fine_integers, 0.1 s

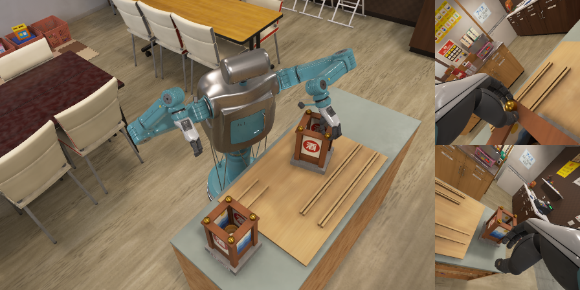R 401 -360 1155, 0 1 -100, 100 0 0, 35, tips 15 22 124, 24 72 125, 7 71 125. L 522 199 1053, -1 0 -100, -97 -24 1, 26, tips 15 -27 124, 23 -69 125, 6 -68 125. Base. Camera 1278 -567 2101, -65 22 -73, 42 90 -10
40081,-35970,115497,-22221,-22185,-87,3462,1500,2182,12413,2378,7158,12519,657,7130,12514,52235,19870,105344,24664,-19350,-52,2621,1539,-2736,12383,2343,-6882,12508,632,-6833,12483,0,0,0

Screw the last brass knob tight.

40013,-35981,115500,-22220,-22188,-90,3469,1514,2184,12415,2328,7166,12515,660,7136,12510,52248,19768,105444,28424,-13325,83,2228,1539,-2936,12383,2343,-6482,12508,632,-6433,12483,7,-5,-1
